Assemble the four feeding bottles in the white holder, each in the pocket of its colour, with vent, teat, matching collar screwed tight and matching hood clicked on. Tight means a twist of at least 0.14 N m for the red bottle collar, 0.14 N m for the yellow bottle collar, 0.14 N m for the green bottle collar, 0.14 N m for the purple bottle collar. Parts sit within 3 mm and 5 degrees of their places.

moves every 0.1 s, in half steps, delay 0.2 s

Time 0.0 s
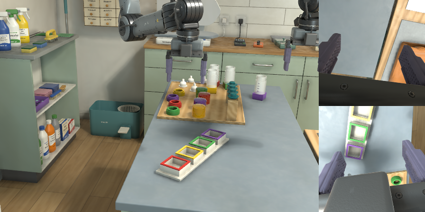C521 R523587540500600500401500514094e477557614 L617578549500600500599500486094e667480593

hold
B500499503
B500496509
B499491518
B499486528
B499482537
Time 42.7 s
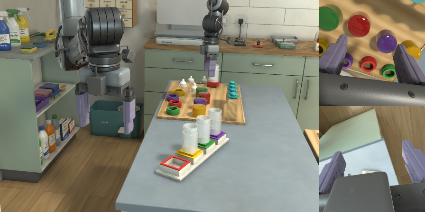C521 R474584440500600500405500531094e443561519 L559613667500600500510500400074e561473697

L523500602
L523500604
L523500604
L523500604
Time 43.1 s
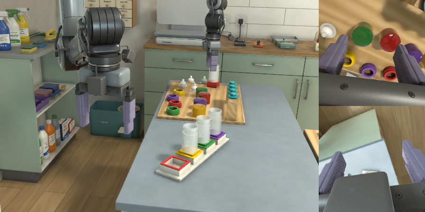C521 R474584440500600500405500531094e443561519 L564613690500600500510500400074e557468699

L523502604e515506492
L523504602e525516487
L523506600e530530484
L522510596e532538480
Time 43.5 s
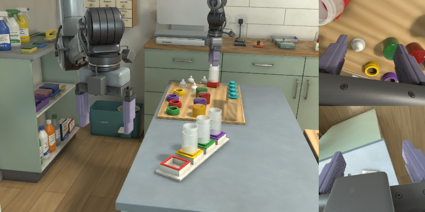C521 R474584440500600500405500531094e443561519 L569613714500600500510500400074e560470697

L516512579e526544483
L511510555
L506506528
hold
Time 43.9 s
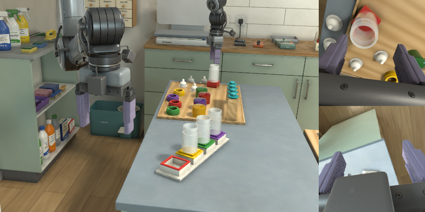C521 R474584440500600500405500531094e443561519 L573616731500600500510500400074e566479694

L500500502
hold
L500504500
L502522500
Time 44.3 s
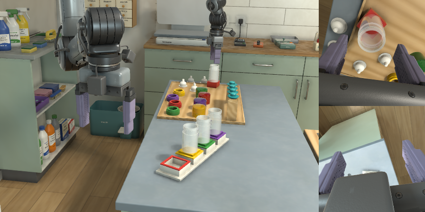C521 R474584440500600500405500531094e443561519 L573616732500600500510500400074e566480694

L502542500
L500558500e504566485
L498566500
L494558503
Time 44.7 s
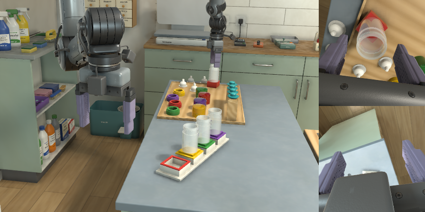C521 R474584440500600500405500531094e443561519 L574624732500600500510500400074e567490691

L502544498
L502522500
hold
hold
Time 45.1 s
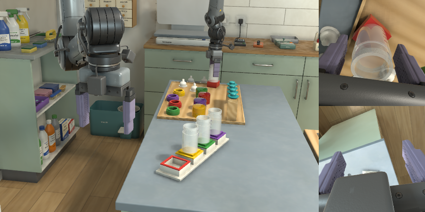C521 R474584440500600500405500531094e443561519 L573634732500600500510500400074e566501689

L500500500500500500468
hold
hold
hold
hold
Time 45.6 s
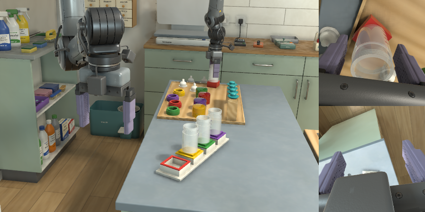C521 R474584440500600500405500531094e443561519 L573634732500600500510500400071e566501689

hold
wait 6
L502500502
hold
hold
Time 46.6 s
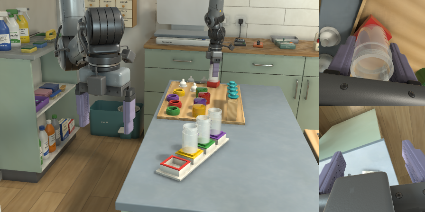C521 R474584440500600500405500531094e443561519 L573634732500600500510500400051e566502689

L500474502
L500446500
L505422489
L504414467
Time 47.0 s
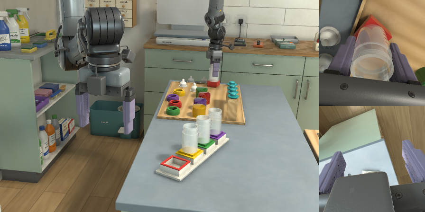C521 R474584440500600500405500531094e443561519 L573630732500600500510500400051e567494691

L504424439
L507438416500502502500
L508448404
L508450404498502500500
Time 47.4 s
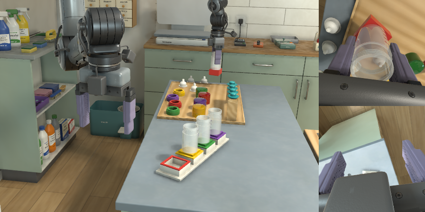C521 R474584440500600500405500531094e443561519 L574613723501600501510501400051e565470694

L506452404498504500500
L504454403
L502454403
L500454403500502500500
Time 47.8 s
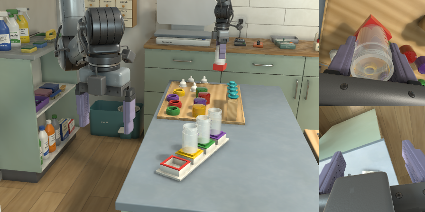C521 R474584440500600500405500531094e443561519 L576602701500600501507501400051e561456695

L499460401
L497470398498504502500
L495482396
L492492394500502500500
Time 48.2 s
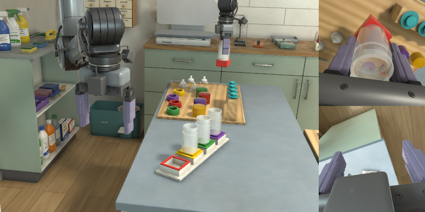C521 R474584440500600500405500531094e443561519 L576592679500600501506501400051e559450694

L490498392500502500500
L488498393500502500500
L486498395500502500500
L484498395500504500500
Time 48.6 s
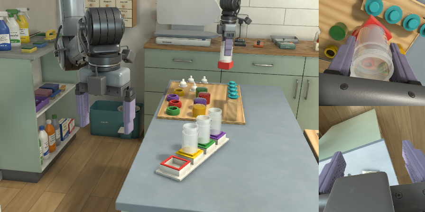C521 R474584440500600500405500531094e443561519 L574591655500600501504501400051e564458693

L480498396
L478498394500502500500
L478500394500502500500
L477500396500504500500
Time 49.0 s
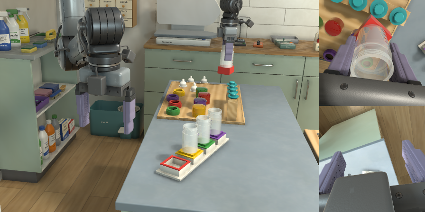C521 R474584440500600500405500531094e443561519 L570590632500600500502500400051e572477689

L473498397e545612426
L471498397500502500500e547600407
L469498401500502500500e549576393
L468500405500502500500e551546380
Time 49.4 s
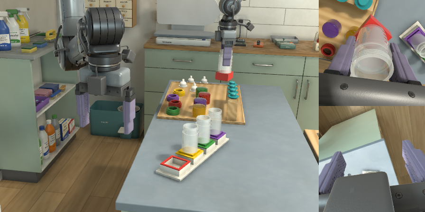C521 R474584440500600500405500531094e443561519 L564590608500600500500500400051e581501673

L466500406500504500500e555518366
L463500402e550502356
L461498402500502500500e537492352
L457498403500502500500e525482352
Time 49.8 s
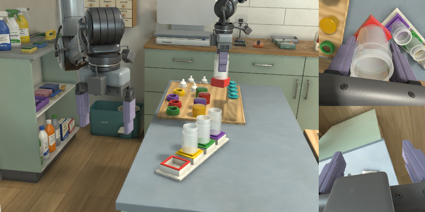C521 R474584440500600500405500531094e443561519 L557590586500600500497500400051e593507644

L455500403500504502500e511472353
L455500403e497462355
L451498403500502500500e488454358
L450498406500502500500e472452362
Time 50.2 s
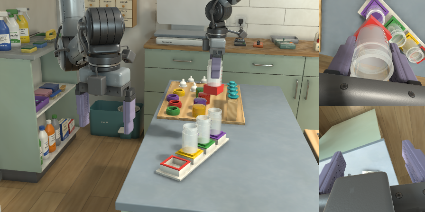C521 R474584440500600500405500531094e443561519 L547590564500600500495500400051e596501610

L448498406500502500500e461446370
L446498408498504500500e453452385
L446500408e445478404
L444502408500502502500
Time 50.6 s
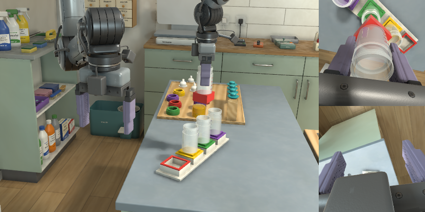C521 R474584440500600500405500531094e443561519 L536589543500600500494501400051e587491581

L442512413500504502500
L445528418
L458558439
L473584461
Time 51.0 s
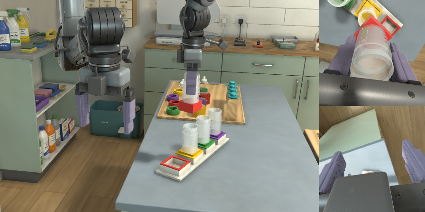C521 R474584440500600500405500531094e443561519 L523592523499600501491501400051e573494564

L483598476498502498500
L488602483
L491586489
L495562493e472548506
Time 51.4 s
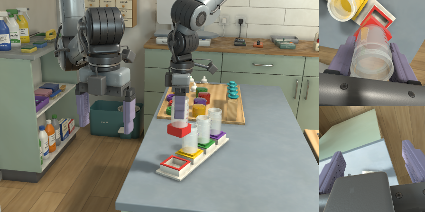C521 R474584440500600500405500531094e443561519 L517611514500600501490501400051e561506559

L500536498e485534508
L500514502
hold
hold
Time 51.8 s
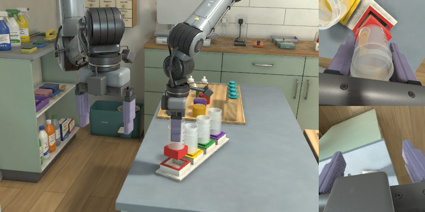C521 R474584440500600500405500531094e443561519 L516622513500600500490500400051e556513560

L500516500500494500500
L500532498500488500500
L498536498e483530508
L500532500500498500500e485532512
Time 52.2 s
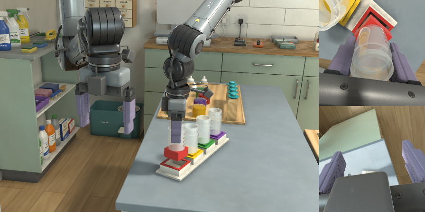C521 R474584440500600500405500531094e443561519 L516625513500600500493500400051e555516560

L502530500e485526510
L502528500
L500516500
hold
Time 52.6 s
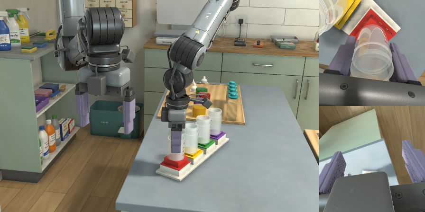C521 R474584440500600500405500531094e443561519 L516633513500600500496500400051e551522562

hold
L500502500500500500517
hold
hold
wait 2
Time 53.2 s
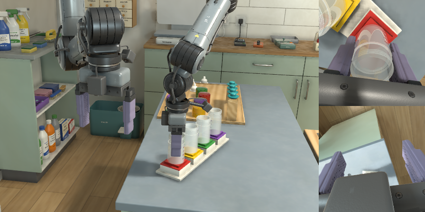C521 R474584440500600500405500531094e443561519 L516634513500600500496500400051e551522562

hold
hold
hold
L500476500
L500448500
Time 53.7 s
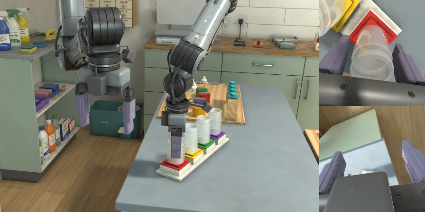C521 R474584440500600500405500531094e443561519 L516634513500600500496500400068e551522562

L502424500
L505412505500500500474
L514424530500504500500
L528446561502510500500e567466532
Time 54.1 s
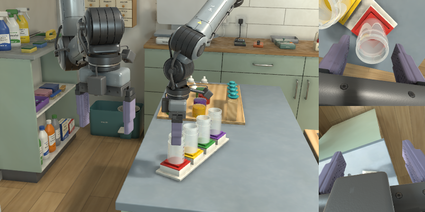C521 R474584440500600500405500531094e443561519 L516618513500600500496500400068e559515563

L537472584502516500500e570474545
L542492591502522502500
L543502595502524502500
L543502595500524500500
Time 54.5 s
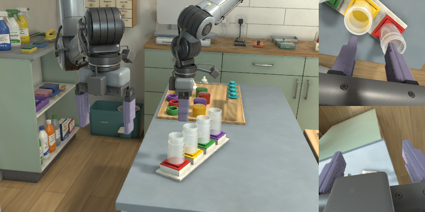C521 R474584440500600500405500531094e443561519 L524611530500600500484500401042e574509572

L542500593500524500500
L542500593502524500500
L542502593502524500500e548478572
L542502593500524500500e544474577
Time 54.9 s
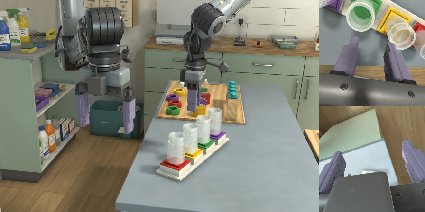C521 R474584440500600500405500531094e443561519 L534611551500600500466500406042e587506588

L542500593500524500500e539476584
L542500593500524500500e533486603
L542500593500524502500e526494624
L543500595502524502500e514502637
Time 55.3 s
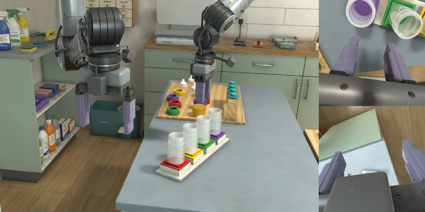C521 R474584440500600500405500531094e443561519 L543611572500600500448500414042e595502608

L543500595500524500500e502494639
L542502593500524500500e492486640
L542502591500524500500e478484642
L542500593500524500500e465478638
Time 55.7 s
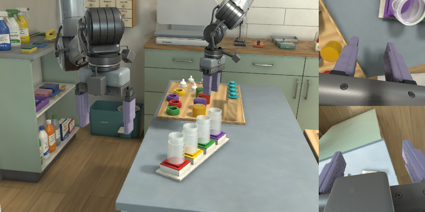C521 R474584440500600500405500531094e443561519 L553611593499600500433500425042e596500639

L542500593500524498500e460468626
L542500593500524500500e450466615
L542500593500524500500
L542502593500524500500
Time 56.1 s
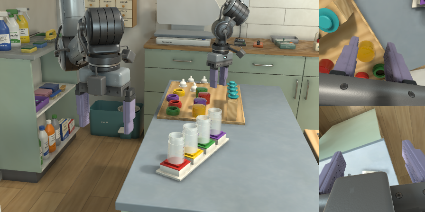C521 R474584440500600500405500531094e443561519 L562611614500600501421500439042e587494668

L542502593500526500500
L542500593500526500500
L543500595500524500500
L542500593500524500500
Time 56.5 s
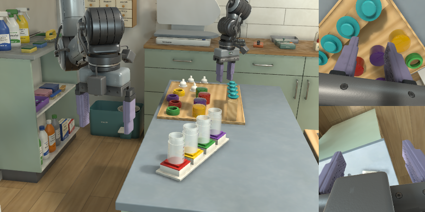C521 R474584440500600500405500531094e443561519 L572611635500600501411500455042e575485686

L542500589500524500500
L539500586500522500500
L531500571500518500500
L523500552500514500500
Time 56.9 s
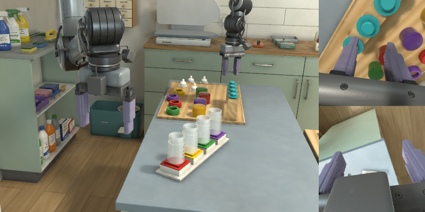C521 R474584440500600500405500531094e443561519 L581611656500600501404500472042e566479694

L513500526
L505500507500502500500
hold
hold
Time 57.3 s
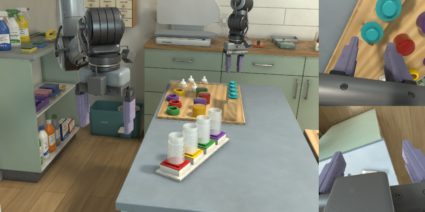C521 R474584440500600500405500531094e443561519 L584611663499600500402500478042e563477696

hold
hold
L498500498
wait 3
L500516500
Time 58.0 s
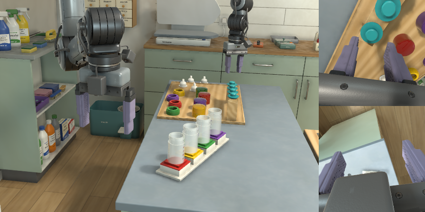C521 R474584440500600500405500531094e443561519 L584611662500600500402500478042e563477696

L502532500
L500540498
L500544500500500498500
L500540502
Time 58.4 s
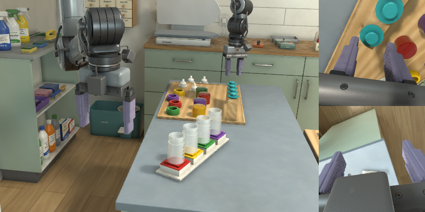C521 R474584440500600500405500531094e443561519 L584617662499600500402500478042e568480692

L500530500
L500516500
hold
hold
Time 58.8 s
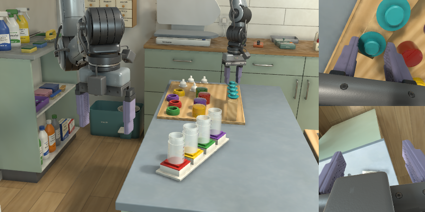C521 R474584440500600500405500531094e443561519 L584624662500600500402500478042e572484689

L500500500500500500474
hold
hold
hold
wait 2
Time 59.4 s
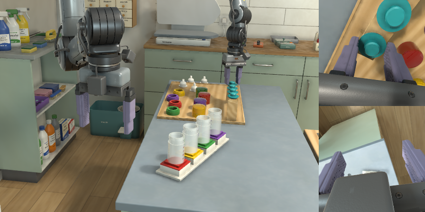C521 R474584440500600500405500531094e443561519 L584624662500600500402500478033e572484689

hold
hold
L500500500500500500493
L500500500500500500504
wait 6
L500474500
L500446500
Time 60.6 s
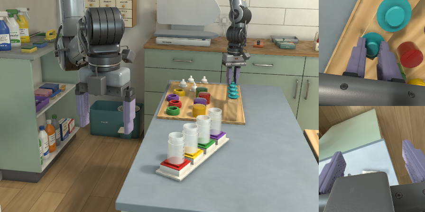C521 R474584440500600500405500531094e443561519 L584624662500600500402500478022e572484689

L500422502
L500404500
L499396496
L498402486
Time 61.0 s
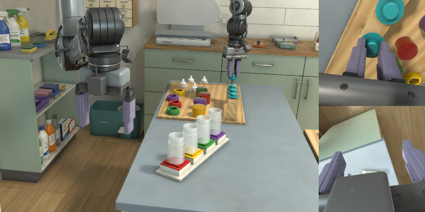C521 R474584440500600500405500531094e443561519 L584610662501600500402501478022e561475697

L494428452
L487458417
L483482397
L480494394
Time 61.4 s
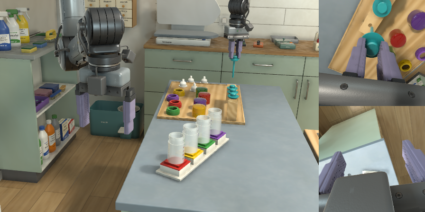C521 R474584440500600500405500531094e443561519 L583591655501600500402501478022e556470700

L477498396
L475498396
L473498397
L471498397
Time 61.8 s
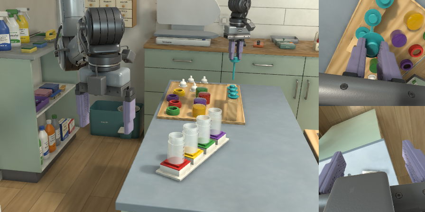C521 R474584440500600500405500531094e443561519 L578590632500600500402500478022e571479690

L467498399e571546410
L465498400e570540400
L463498402
L459500402
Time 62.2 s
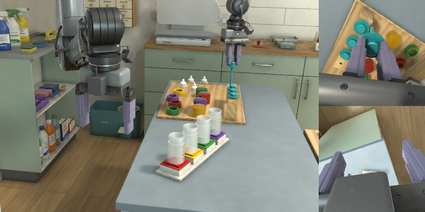C521 R474584440500600500405500531094e443561519 L571589609500600500402500478022e587489671

L457500401
L455500403e539516366
L454506407e534490356
L458514413e520482358
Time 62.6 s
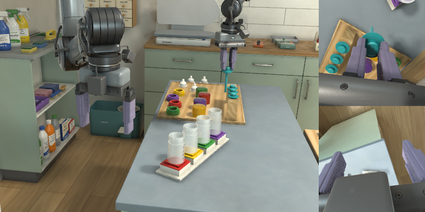C521 R474584440500600500405500531094e443561519 L562589587500600500402500478022e597497642

L463520432e505498395
L474522455e496512438
L485514478
hold
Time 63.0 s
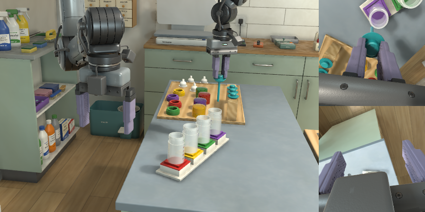C521 R474584440500600500405500531094e443561519 L553593570500600501402500478022e598496618

hold
hold
hold
hold
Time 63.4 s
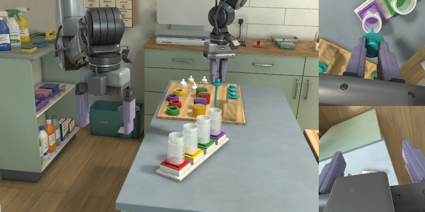C521 R474584440500600500405500531094e443561519 L552594568500600500402500478022e598497617

hold
L502500502
hold
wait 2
L500524500
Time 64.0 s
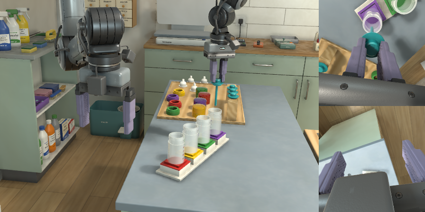C521 R474584440500600500405500531094e443561519 L552594568500600501402500478022e598497617

L500548498498500500500
L498564498
L500572500
L500568500
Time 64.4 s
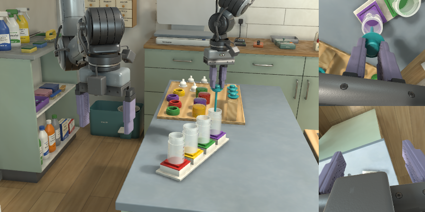C521 R474584440500600500405500531094e443561519 L552603568500600500402500478022e597502618

L500560500
L500548500
L500534500
L500516500
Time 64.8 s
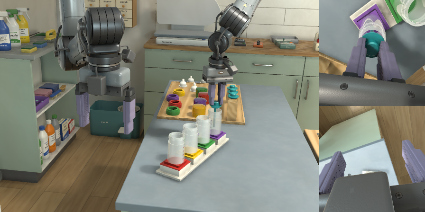C521 R474584440500600500405500531094e443561519 L552617568500600500402500478022e594510617

L500504500
hold
hold
L500500500500500500516
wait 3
